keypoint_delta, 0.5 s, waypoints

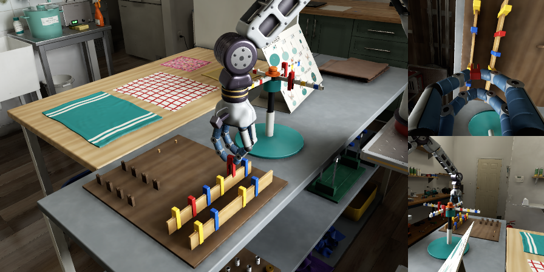R 57 468 735, 0 100 0, -83 0 55, 11, tips 18 -14 145, 18 13 146, -18 6 143, -18 -3 143. Base. Camera 1499, -2 49 87, 100 4 0

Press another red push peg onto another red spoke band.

R520405608496499514508499487t500532481i500455467m500464471r500536470 B500500500
